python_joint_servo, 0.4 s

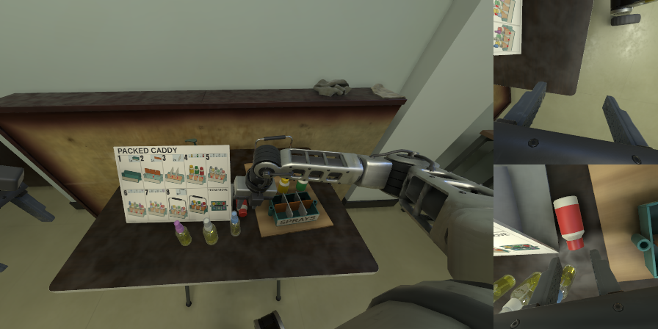R joints 57 45 -74 115 -120 79 -101, 413 -129 83, 19 16 -97, -20 -96 -20, 38. L joints 98 71 -88 118 -84 97 -62, 370 301 241, 0 0 -100, -94 33 0, 75. Torso joints 396. Base. Head -19 41. Camera 120 -27 527, 71 -25 -66, -33 -95 0
right.servo_j([0.992, 0.786, -1.286, 2.003, -2.096, 1.382, -1.765])
right.gripper.move(0.038)
left.servo_j([1.702, 1.247, -1.542, 2.068, -1.458, 1.688, -1.082])
left.gripper.move(0.075)
torso.move(0.396)
base.move(0.000, 0.000, 0.000)
head.move(-0.332, 0.721)

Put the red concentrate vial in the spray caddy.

right.servo_j([0.947, 0.731, -1.324, 1.892, -2.145, 1.316, -1.797])
